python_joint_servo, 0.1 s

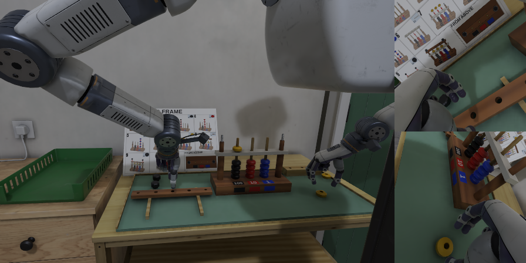R joints 59 65 -116 109 43 -11 10, 361 -234 67, 0 0 -100, 49 87 0, 45, tips 15 17 124, 24 76 126, 6 77 125, -10 40 66, -21 39 59. L joints 34 66 -87 115 -1 -49 90, 401 287 75, 0 0 -100, -100 -1 0, 46, tips 15 -16 124, 23 -77 125, 6 -77 125, -10 -41 66, -21 -39 60. Torso joints 877. Base. Camera -254 295 411, 96 -13 -25, -13 -99 2
right.servo_j([1.036, 1.135, -2.020, 1.900, 0.746, -0.185, 0.177])
right.gripper.move(0.045)
right.move_thumb(0.015, 0.017, 0.124)
right.move_index(0.024, 0.076, 0.126)
right.move_middle(0.006, 0.077, 0.125)
right.move_ring(-0.010, 0.040, 0.066)
right.move_little(-0.021, 0.039, 0.059)
left.servo_j([0.598, 1.158, -1.527, 2.007, -0.011, -0.851, 1.567])
left.gripper.move(0.046)
left.move_thumb(0.015, -0.016, 0.124)
left.move_index(0.023, -0.077, 0.125)
left.move_middle(0.006, -0.077, 0.125)
left.move_ring(-0.010, -0.041, 0.066)
left.move_little(-0.021, -0.039, 0.060)
torso.move(0.877)
base.move(0.000, 0.000, 0.000)

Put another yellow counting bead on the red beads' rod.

right.servo_j([0.981, 1.109, -1.987, 1.857, 0.716, -0.172, 0.193])
right.move_index(0.024, 0.075, 0.126)
right.move_little(-0.021, 0.039, 0.060)
left.servo_j([0.599, 1.158, -1.527, 2.007, -0.010, -0.851, 1.566])
left.move_little(-0.021, -0.039, 0.059)
